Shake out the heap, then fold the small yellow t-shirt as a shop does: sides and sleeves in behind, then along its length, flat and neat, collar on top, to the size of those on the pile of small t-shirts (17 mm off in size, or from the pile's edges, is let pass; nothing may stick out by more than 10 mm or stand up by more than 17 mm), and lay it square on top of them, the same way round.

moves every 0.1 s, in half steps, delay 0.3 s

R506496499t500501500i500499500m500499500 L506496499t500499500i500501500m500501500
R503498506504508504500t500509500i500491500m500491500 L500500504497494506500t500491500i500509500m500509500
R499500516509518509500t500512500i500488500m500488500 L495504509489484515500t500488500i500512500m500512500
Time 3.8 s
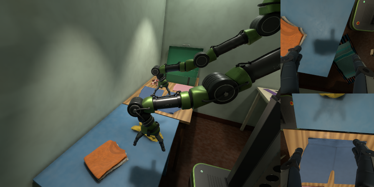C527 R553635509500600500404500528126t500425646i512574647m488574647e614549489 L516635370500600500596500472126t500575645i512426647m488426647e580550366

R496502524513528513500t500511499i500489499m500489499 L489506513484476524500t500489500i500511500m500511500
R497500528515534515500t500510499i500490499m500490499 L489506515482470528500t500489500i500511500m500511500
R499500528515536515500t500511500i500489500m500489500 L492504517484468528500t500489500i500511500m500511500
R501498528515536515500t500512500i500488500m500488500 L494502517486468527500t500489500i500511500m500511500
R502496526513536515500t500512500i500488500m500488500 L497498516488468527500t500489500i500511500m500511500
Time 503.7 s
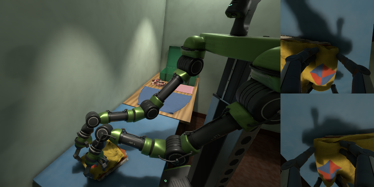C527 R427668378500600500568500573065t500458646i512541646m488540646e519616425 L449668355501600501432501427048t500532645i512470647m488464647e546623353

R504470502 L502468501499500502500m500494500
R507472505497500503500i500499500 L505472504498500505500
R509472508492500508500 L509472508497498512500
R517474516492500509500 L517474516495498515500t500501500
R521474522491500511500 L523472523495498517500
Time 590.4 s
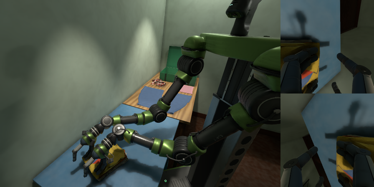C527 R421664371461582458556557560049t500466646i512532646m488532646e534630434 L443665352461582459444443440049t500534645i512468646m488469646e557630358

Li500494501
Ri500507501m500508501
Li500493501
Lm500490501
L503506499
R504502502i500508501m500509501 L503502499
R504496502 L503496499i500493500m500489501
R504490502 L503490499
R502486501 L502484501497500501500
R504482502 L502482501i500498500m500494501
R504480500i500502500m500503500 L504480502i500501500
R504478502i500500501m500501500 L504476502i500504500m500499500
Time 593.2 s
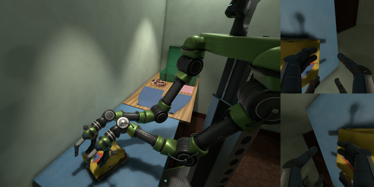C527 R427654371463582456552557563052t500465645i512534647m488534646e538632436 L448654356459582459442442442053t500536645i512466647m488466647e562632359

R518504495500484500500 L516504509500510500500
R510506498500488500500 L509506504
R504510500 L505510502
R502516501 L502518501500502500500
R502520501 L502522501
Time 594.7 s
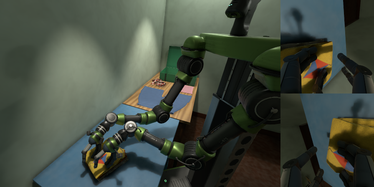C527 R434662369470582451542558570052t500465645i512534647m488534646e540634437 L454663360456582464436443449053t500536645i512466647m488466647e570636357

Lm500499499
hold
Rm500502500
Li500499499m500498500
Ri500502501
Lm500498501
Li500498500
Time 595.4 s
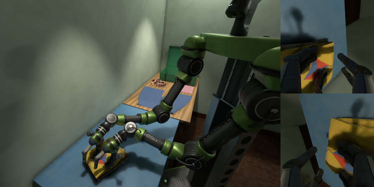C527 R434664370470582451542557570052t500465645i512534646m488534647e540634437 L454664360456582464436443449053t500536645i512466646m488466646e570636357

Ri500503500m500502500 Lm500498501
hold
Li500498501
hold
Lm500498500
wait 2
R503502499t500498500i500505500m500504500 L502502501t500502500i500497500m500495500
R503504499m500505500 L502506501
R503506499t500498500i500506500 L502508501i500496500m500495500
Rm500505501 L503508499m500494501
R502506501i500506501
Lm500493501
Lm500492501
Ri500507501
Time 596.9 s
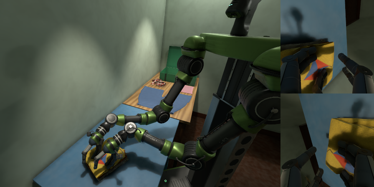C527 R434664369470582451542558570056t500463645i512535646m488536646e540634437 L454664360455582464436443449056t500537645i512464646m488466646e570636357

Rm500506500 Lm500491501
Li500496501
Lm500490501
Ri500508501
Rm500506501 Lm500490501
Lm500489501
Ri500508501
Rm500506501 Lm500489501
R502504501i500509501 Li500497500m500488501
R502494501 L502496501
R502484501m500506500 L502484501500500500500
R502474501m500506500 L502476501m500488501
R502470501 L503470499
R504470500i500503500m500502500 L503470499i500501500m500495500
R504472500i500496500m500497500 L504472500i500502500m500500499
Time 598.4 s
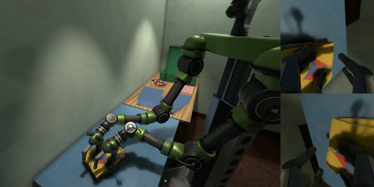C527 R434663369470582451542557570058t500463645i512537647m488537647e540634437 L454664360455582464436443449057t500537645i512463647m488464647e570636357

R501476503500504500500i500494499m500495500 L505476502m500507499
R499480508500508500500i500494499 L509480508i500502500m500509499
R496482518500510500500 L517482516m500507500
R495484526500510500500i500498500 L526484525
R491484535500510500500 L535486531
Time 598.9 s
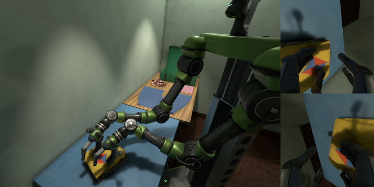C527 R435657370470582451542558570060t500463645i512540647m488539647e540634437 L454658361455582464436443449061t500537645i512462647m488456647e570636357

R490488542500510500500 L540486537
R488490547500510500500 L545488542
R488494547501508498500 L545490542
R491494535500506500500 L533494530500498500500
hold
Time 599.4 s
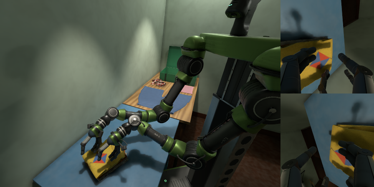C527 R433654376466582453548558566057t500463645i512537647m488537647e541635439 L460654366455582464436443449057t500537645i512463647m488463647e572637358

hold
R503498499500500500500 L503500499
hold
hold
hold
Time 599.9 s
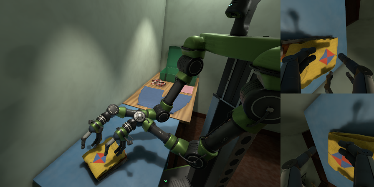C527 R431653383465582455551557564057t500463645i512537647m488537647e541635440 L466653372455582464437443448057t500537645i512463647m488463647e575638359

L502498501
R503498499 L504498502
hold
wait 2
R504506500t500498500i500502500m500501500 L504506500t500502500i500498500m500498500
R504514500 L504514500
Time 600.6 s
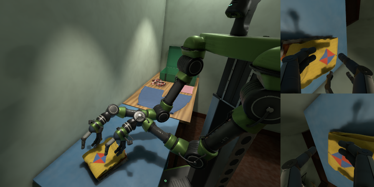C527 R431653383465582455551557564057t500463645i512537647m488537647e541635440 L466653372455582464436443448057t500537645i512463647m488463647e575638360

R504522502 L504522502
R502522501 L504522502
R502520501 L502522501
R503520499 L503520499
R503518499 L503520499
R503518499 L503516499
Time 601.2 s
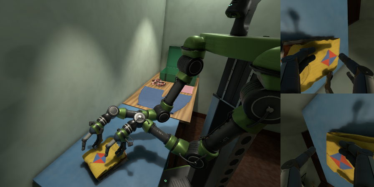C527 R431656383465582455551557564060t500461645i512538647m488538647e542635441 L466656372456582464436443448061t500539645i512462647m488462647e576638359

R503514499 L503514499
R503514499 L503514499
R503512499m500501500 L503514499
R503512499 L503512499
R503510499 L501510498
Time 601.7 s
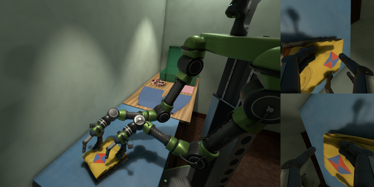C527 R431661383465582455551557564060t500461645i512538647m488538647e543636441 L466661372455582464437443448061t500539645i512462647m488462647e577638359

R502510501 L500510500
R502510501 L502510501
R502508501 L502508501
R503506499i500502500m500503499 L503508499
Rm500504500 L501506498
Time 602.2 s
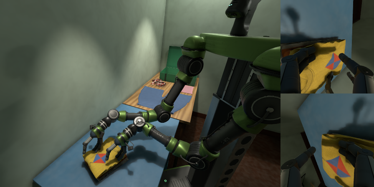C527 R431663383465582455551557564060t500461645i512537646m488537647e543636441 L466663372455582464437443448060t500539645i512462647m488462647e577638359

Ri500504501 Lm500496501
Rm500505501 Li500498500m500495501
Rm500506501
Ri500505501 Li500497500m500494501
hold
Rm500506500 Li500497500m500493501
Ri500505500 Li500497500
Rm500507500 Lm500492501
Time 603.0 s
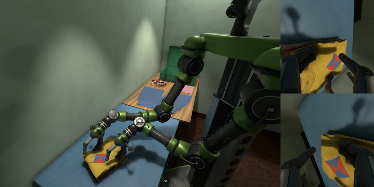C527 R431664383465582455551557564059t500461645i512537647m488537646e543636441 L467664372456582464436443448059t500539645i512462646m488464646e577638359

Ri500506500m500507501 Li500496500
Lm500492501
Rm500507501 Lm500491501
R502506501m500507501
Lm500491501
hold
R502498501i500506501m500508501 L501498498m500490501
R502488501 L503488499
R502478501 L503478499
R503472499 L502472501i500499500
R504468500i500502500 L502470501i500502500
R504470500i500499500m500500499 L502470501m500499499
R505476502i500497499m500495499 L501474498500502500500m500506499
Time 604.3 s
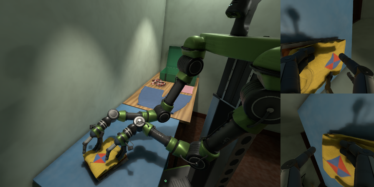C527 R431662383465582455551557564063t500461645i512541647m488540647e543636441 L466663372456582464436443448063t500539645i512460646m488459647e577638359

R507480505500498500500i500496499m500494499 L496478498500504500500m500507499
R514482513500496500500 L488482497498506499500m500506500
R521482522500494500500i500498500 L480482496498506499500
R530484531 L472484494500506500500
R537486540500496500500 L463486495499506502500
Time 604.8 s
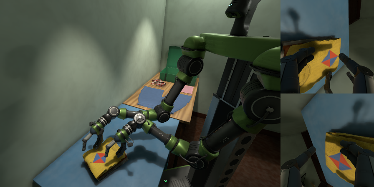C527 R431657383465582455551557564064t500461645i512541647m488542647e543636441 L466657372455582464436443449063t500539645i512461646m488457647e576638359

R542488544500496500500 L457488494499506502500
R546492549500496500500 L454488495500506500500
R537494540500496500500 L463492495500504500500
R524498524 L480494496
L495498498
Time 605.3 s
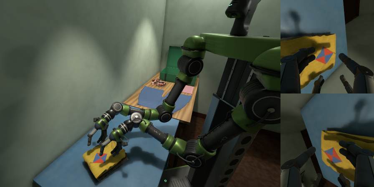C527 R438653390466582453548557566061t500461645i512539646m488539646e548638444 L459654371454582466434442452061t500539645i512461646m488461647e572636360

hold
hold
hold
R501498498t500499500i500501500 L503500499t500501500m500499500
R500504496t500498500i500502500m500502500 L502506496t500502500i500498500m500498500
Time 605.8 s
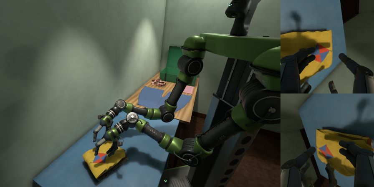C527 R443653396467582453547557567061t500461645i512539646m488539646e552639446 L454653371453582466433442454061t500539645i512461646m488461647e568635361

R497512492 L502514496
R495518491t500498500 L502518495502500501500t500502500i500499500
R495518491 L502520496
R499518493 L502518496
R500516496 L502518496
R501516498 L502518496
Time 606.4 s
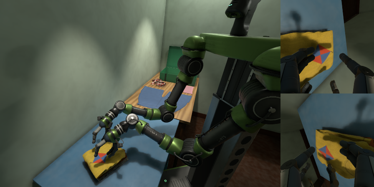C527 R442655395467582453547557567064t500459645i512540646m488540646e552639446 L454655370453582467433442453064t500541645i512460646m488460647e569635360

R501516498 L503518499
R501516498 L503516499
R503516499 L503516499
R503512499 L503514499
R503510499 L503510499
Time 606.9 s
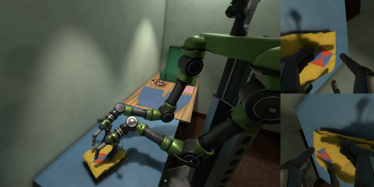C527 R441659394467582453547557567065t500458645i512540646m488540646e552639446 L454659370453582467433443453065t500542645i512460646m488460647e569635360

R500506500 L502506501
R499504502 L500504500
R498502504 L499504502
R498502504 L497502501
R498502504m500500501 L499502502i500499500
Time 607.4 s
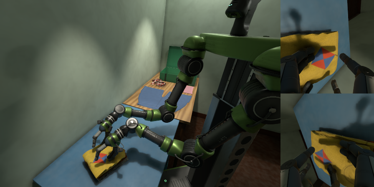C527 R441662394467582453547557567065t500458645i512540646m488540646e552639446 L454662370453582467433443453065t500542645i512460646m488460647e570636359

R497502501 L499502502m500499500
R499502502m500501501
R500504500 L500502500
Rm500502500 L500504500i500499501m500498500
R501506498
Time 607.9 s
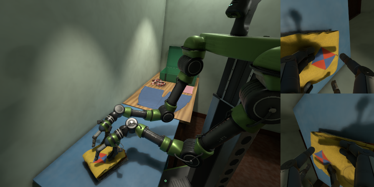C527 R440663395467582453547557567064t500458645i512540646m488539647e552639446 L453663371453582467433443453064t500542645i512460646m488460646e569635360

L500504500i500498501
Rm500503500
Rm500504500
Li500497500m500497501
Rm500504500 Lm500496501
Ri500501500m500505500
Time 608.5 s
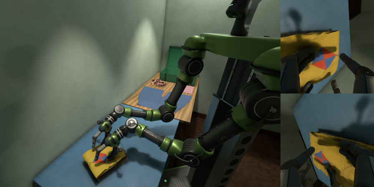C527 R440663395467582453547557567064t500458645i512540646m488539646e551639446 L453663371453582467432443453064t500542645i512461647m488461646e569635360

Li500497500
hold
Ri500502501 Li500496500m500496500
Rm500505501
Lm500495500
hold
R502502501t500496500i500506500m500510500 L500502500t500504500i500492500m500491500
R502492501t500488500i500516499m500520499 L500492500t500512500i500482500m500481500
R502482501t500483500i500524499m500528498 L500482500t500517500i500474499m500473499
R502474501i500523498m500529497 L502474501i500473498m500472498
R504472502i500518497m500525496 L504472502i500477497m500476496
R504470500m500518496 L504472502m500483496
R504470500502500501500i500499500 L504472502502500501500
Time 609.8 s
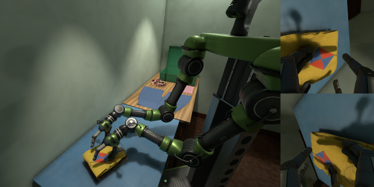C527 R440662394467582453547557567086t500448646i512552647m488549647e551639446 L453661370453582467433443453085t500552646i512450647m488451647e569635360

R501470498506504496500i500492502m500504499 L506472501506496496500i500499499m500496498
R500470500513506490500i500490502m500494501 L510472498511492490500i500510501m500506501
R497472501516508488500m500487503 L515470496514488484500i500512502m500512502
R494472504519508487500m500487503 L520474494514486482500i500510502m500512503
R493474506519510487500m500491502 L529474493514486482500m500508502
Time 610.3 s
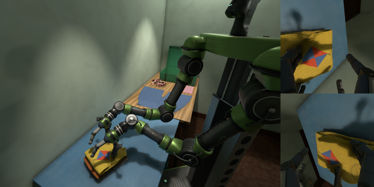C527 R440656395467583454548556567111t500441645i512565645m488573643e550639446 L453656371454583468433444452114t500559645i512429644m488428644e568635360

R492474508520510485500 L538476493517486481500
R493476512520510485500 L545476491517486481500i500502500m500502500
R490476513519508487500 L549476493517486481500i500501500
R490478513519508487500 L552478492514486482500
R488480512517508486500 L552482490514488484500
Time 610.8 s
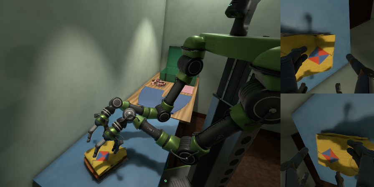C527 R439651396474591468558541570101t500441645i512558647m488559647e543636443 L458650370468591474432458440102t500559645i512441647m488441647e564633361

R492484509513506490500 L538488493509490489500
hold
L507498499502498496500
hold
hold
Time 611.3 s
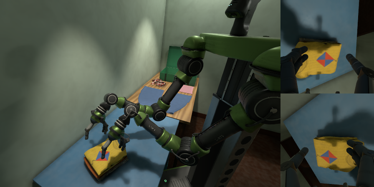C527 R436646399482597482566525571101t500441645i512558647m488559647e535632440 L469646368481597482434474430101t500559645i512442647m488442646e564633360

R499504488496498505500t500504500i500496500m500496500 L491504496496502505500t500496500i500504500m500505500
R497510477490498507500t500512500i500488500m500488500 L480508491492502509500t500488500i500512500m500512500
R495514467487496510500t500512500i500488500m500488500 L473512488488504512500t500488500i500512500m500513500
R495514467487498510500t500512500i500488500m500488500 L471512487488504512500t500488500i500512500m500512500
R493514466486498511500t500506500i500494500m500494500 L471514487488504512500t500499500i500501500m500501500
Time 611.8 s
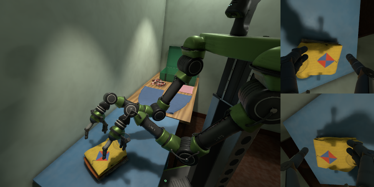C527 R436646399482597482566525571099t500442645i512558647m488558647e535631440 L469646368482597482434475429099t500558645i512442647m488443646e563633360

R493512466486496511500t500508500i500494500m500494500 L471514487488502512500t500492500i500507500m500506500
R493514466486496511500t500503500i500497500m500497500 L473514488488502512500t500497500i500504500m500504500
R495514467486496511500t500504500i500495500m500495500 L473512488488504512500t500495500i500505500m500505500
R495514467486498511500t500510498i500492499m500492499 L473512488488504512500t500495500i500504500m500504500
R495514467486498511500t500502500i500497500m500497500 L471514487488504512500t500483497i500512499m500512499
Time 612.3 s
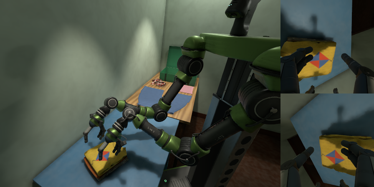C527 R434649392476593472562537569069t500457646i512543647m488543647e538633440 L462649365474593474435463434073t500545646i512455647m488456646e564633360

R492512468488496512500 L471514487488504512500t500496500i500504500m500504500
R492512468488496512500 L471514487488504512500t500503500i500499500m500499500
R492514468486496511500 L471512487488504512500
R494514469487498510500 L473512488488504512500
R496510479490498507500 L482508492
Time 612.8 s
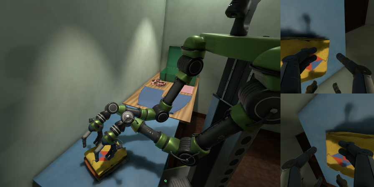C527 R432653385469587463556549567058t500463645i512537646m488537646e540634439 L455653363465587466437451439048t500531644i512466646m488466646e564633360

hold
hold
R503498499
hold
Rt500497500i500503500m500502500 Lt500503500i500498500m500497500
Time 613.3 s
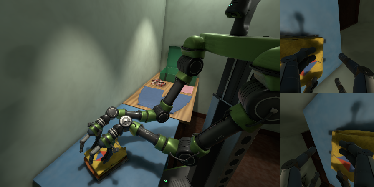C527 R430655379464582455552557564059t500461646i512538647m488538647e541635439 L450655361458582461440443444059t500538645i512462646m488463646e563633360

R503504499 L503504499
R503510499t500498500i500502500m500502500 L503512497m500498500
R501516498 L503518497500498500500
R501516498 L502518496
R501516498 L501518498
R501516498 L501518498
R503514499 L503516499
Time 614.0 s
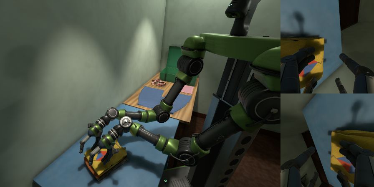C527 R430657379464582455552557564064t500459646i512540647m488539647e541635439 L450657360458582461440443444064t500541645i512461646m488460646e563633360

R503512499 L503514499
R503512499 L503512499
R503512499 L502510501
R503510499 L502510501
R503510499 L503510499
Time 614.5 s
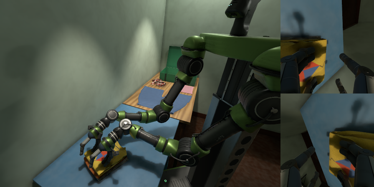C527 R430661379464582455552557564064t500459646i512540647m488539647e542635439 L450661360458582461440443444064t500541645i512461646m488460646e563633359

R499506497 L501508498
R498504495 L500504496
R496500494m500501500 L498502495
R496500494i500501500 L496500494
R494500493m500501500 L496500494m500499501
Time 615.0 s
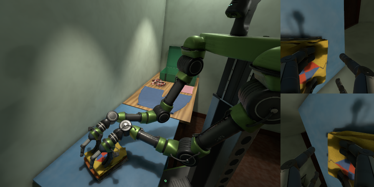C527 R430663378464582455552557564063t500459646i512539646m488539647e542635439 L450663360458582461440443444064t500541645i512461646m488461646e564633359

R494500493i500501500m500501500 L497500492499500502500i500499501
R495500491 L497500492m500499501
R497500492 L497500492
R497500492 L496500494
R496500494i500500501 L496502494m500499500
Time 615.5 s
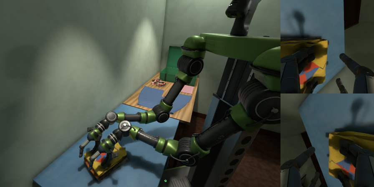C527 R429663377464582455552557564064t500459646i512540646m488540646e540634438 L449663359458582461440443444064t500541645i512460646m488460647e563633359

R496500494
Li500500499
hold
hold
L501500498
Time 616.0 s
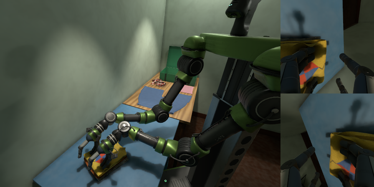C527 R428663376464582455552557564065t500459646i512541647m488540646e539633438 L448663358458582461440443444064t500541645i512460647m488460647e562632359

Rm500500501
Ri500499500
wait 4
Li500500501
hold
Rm500500499
hold
hold
Ri500499499
hold
hold
Rm500500501
Ri500500501
L501502498
R501502498
R500502496 L500504496i500500499
hold
R499502493 L499502493
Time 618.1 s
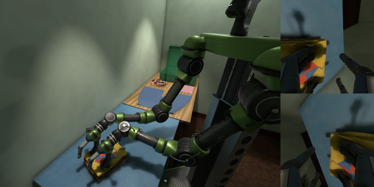C527 R427663376464582455552557564064t500459646i512540646m488540647e539633438 L448663358458582461440443444065t500541645i512460647m488460647e562632359

R497502492 L497502492
R498502490 L497502492
R498502490i500501500 L499502493
R498502490 L499502493
L500502491i500500501
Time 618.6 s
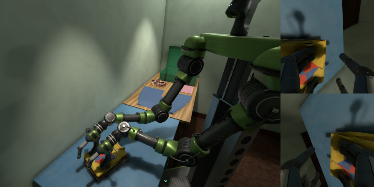C527 R427663375464582455552557564064t500459646i512540647m488540647e538633437 L447663357458582461440443444064t500541645i512460646m488460647e562632359

R499500493499502502500
Rm500501500
R501500494499500502500
R502502496
Ri500500501
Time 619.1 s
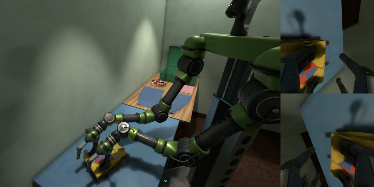C527 R426663374464582456552557564064t500459646i512540646m488540647e538633437 L447663357458582461440443444064t500541645i512460647m488460647e562632358

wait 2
Li500501500
hold
L500502496
L498502495
hold
L499502493
L499502493
Ri500500499
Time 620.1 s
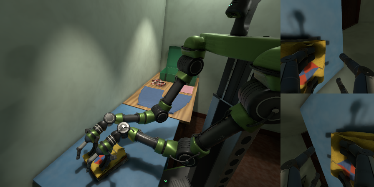C527 R426663374464582456552557564064t500459646i512540647m488540647e538633437 L447663356458582461440443444064t500541645i512460647m488460647e562632358

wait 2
Ri500501500
R502500496 Li500499500
Ri500501501
hold
R502498496 L500500496
R502492496 L500492496
R502486496m500499500 L502486496
R502478496m500499500 L501480498
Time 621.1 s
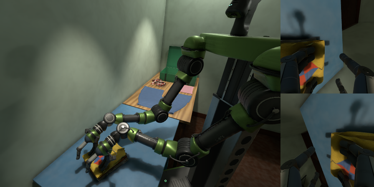C527 R426663374464582456552557564064t500459646i512540646m488540647e538633437 L446663356458582461440443444064t500541645i512460647m488460647e562632358

R501472498 L503474499
R503468499i500499500m500501500 L502468501
R503464499m500501500 L502464501m500501500
R503464499 L502464501
R502466501503500499500 L502466501503500499500
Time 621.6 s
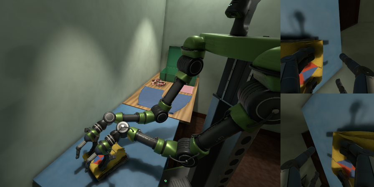C527 R426661374464582455552557564064t500459646i512541647m488540647e538633437 L446661355458582461440443444065t500541645i512460647m488459647e562632358

R503470503507502494500 L506470501507498494500
R505474509511504490500 L510474502511496490500
R508476517514504489500 L518476508513496486500
R513478525515504487500 L525478513513496486500
R516478533516504488500 L534478517513498486500
